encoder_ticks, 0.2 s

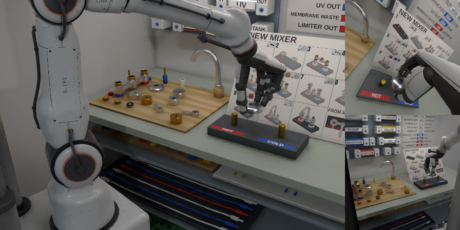R joints 18 -4 115 11 40 -42, 591 -103 113, 1 1 -100, 100 0 1, 58, tips 21 22 177, 34 101 178, 9 100 178, -14 60 80, -31 59 72. Torso joints 387. Base. Camera -274 -738 587, 59 68 -43, 74 -67 -4
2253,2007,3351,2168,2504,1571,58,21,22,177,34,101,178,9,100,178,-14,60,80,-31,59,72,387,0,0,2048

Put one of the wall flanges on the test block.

2312,2043,3312,2193,2530,1492,43,22,31,176,33,96,177,9,96,177,-15,60,79,-31,59,72,387,0,0,2048
